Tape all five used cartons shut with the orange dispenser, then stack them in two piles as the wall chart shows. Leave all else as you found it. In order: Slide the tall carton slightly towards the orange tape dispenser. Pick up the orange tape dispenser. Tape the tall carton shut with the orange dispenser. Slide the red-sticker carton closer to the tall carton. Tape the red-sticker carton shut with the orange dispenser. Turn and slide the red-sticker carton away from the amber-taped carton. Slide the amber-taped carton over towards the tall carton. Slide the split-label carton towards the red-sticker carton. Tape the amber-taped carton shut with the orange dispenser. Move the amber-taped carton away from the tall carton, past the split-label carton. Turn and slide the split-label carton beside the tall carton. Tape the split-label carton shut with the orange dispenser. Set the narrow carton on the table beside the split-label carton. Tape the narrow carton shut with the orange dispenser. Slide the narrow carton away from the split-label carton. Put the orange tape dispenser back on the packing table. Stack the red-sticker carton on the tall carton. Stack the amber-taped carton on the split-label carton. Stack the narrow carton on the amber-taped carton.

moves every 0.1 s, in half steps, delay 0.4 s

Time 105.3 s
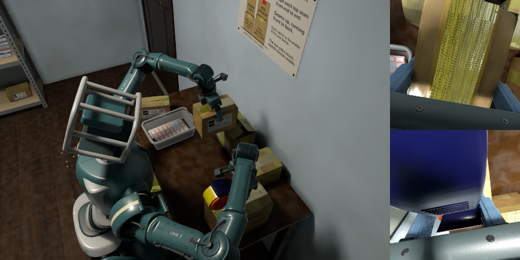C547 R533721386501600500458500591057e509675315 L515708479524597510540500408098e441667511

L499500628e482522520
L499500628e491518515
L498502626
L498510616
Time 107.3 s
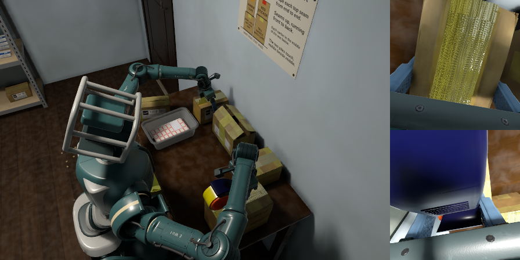C547 R533721386501600500458500591057e509675315 L515760544523597510541500409098e428698530

L500504500499500503512
hold
L500502500
hold
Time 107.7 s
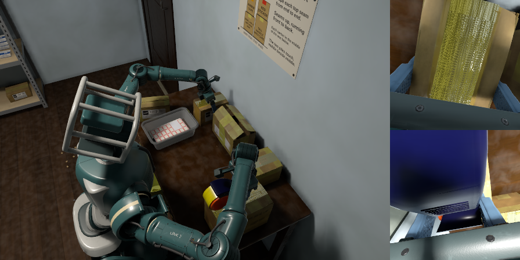C547 R533721386501600500458500591057e509674315 L515761544524596511541500409099e427698530

hold
hold
L500460500
L500422500
L503394501
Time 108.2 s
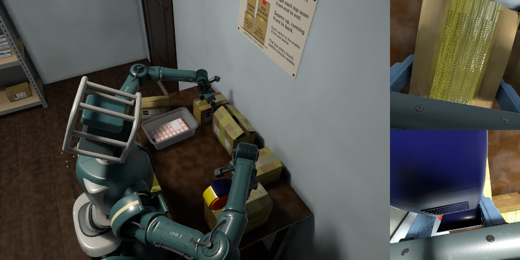C547 R533721386501600500458500591057e509675315 L515761544523597510541500409110e428699530

L505396496500502500500
L519410473499514498500
L535434444499528498496
L553466413501544497500e541480479
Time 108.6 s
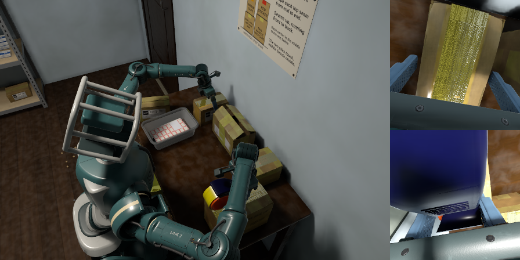C547 R533721386501600500458500591057e509674315 L514751544523597510541500409110e427696530

L566488392500554496495e550488475
L571498384500558496500e559494469
L570500382498558496500
L570500382498560496500
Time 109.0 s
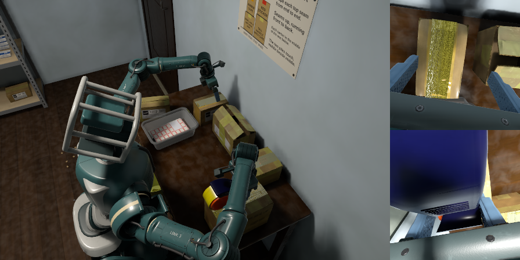C547 R533721386501600500458500591057e509674315 L521734534526596506523500403106e432689526

L565498391498556496500
L541500431498534496500
L515500474499512498497
L502500499499502498500
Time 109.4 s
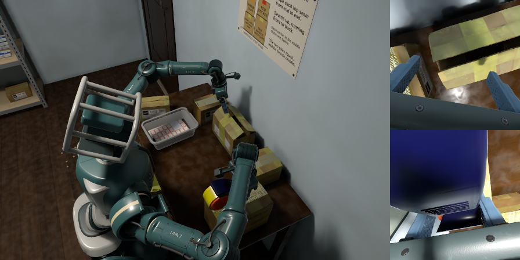C547 R533721386501600500458500591057e509675315 L536733509528596494480500402103e446688519

hold
hold
hold
L499524503
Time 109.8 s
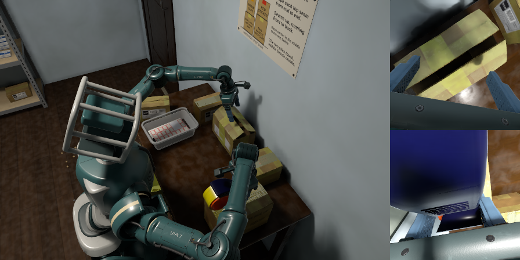C547 R533721386501600500458500591057e509675315 L541733500528595489465500406100e452689515

L499550503
L499564503
L499560503
L498548501
L499536498500502500500
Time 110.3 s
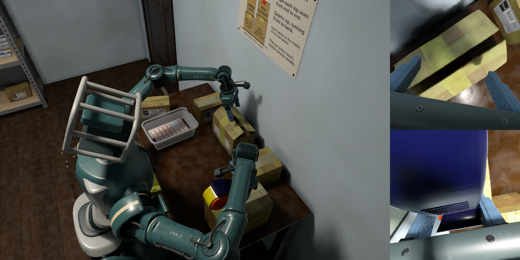C547 R533721386501600500458500591057e509675315 L541735500529595489465500406100e451690515

L491520484500510500500
L484516466501520502500
L472516444501534502500
L463516427499546503500
